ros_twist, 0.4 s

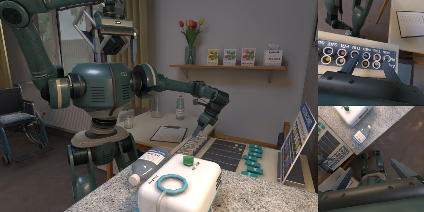R 347 -63 1285, 0 0 -100, 0 -100 0, 110. L 304 365 933, -48 -11 -87, -36 93 9, 70. Base. Camera 999 -333 1287, -81 54 -23, 56 83 0

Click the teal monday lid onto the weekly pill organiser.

right_twist: {linear: {x: 0.000, y: 0.000, z: 0.000}, angular: {x: 0.00, y: 0.00, z: 0.00}}
right_gripper: {position: 0.110}
left_twist: {linear: {x: -0.012, y: 0.035, z: -0.028}, angular: {x: -0.01, y: 0.39, z: -0.68}}
left_gripper: {position: 0.070}
cmd_vel: {linear: {x: 0.000, y: 0.000}, angular: {z: 0.000}}
